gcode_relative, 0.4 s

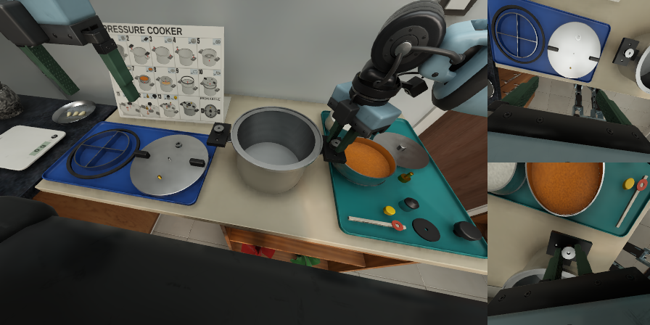R 488 -159 133, 1 0 -100, -86 -51 -1, 24. L 398 304 271, 0 0 -100, 0 -100 0, 110. Base. Camera 179 13 420, 59 11 -80, 18 -98 0

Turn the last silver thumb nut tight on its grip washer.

T1 G91 G1 X-0.3 Y-0.4 Z-0.3 A0.1 B0.1 C-19.5 S19.6
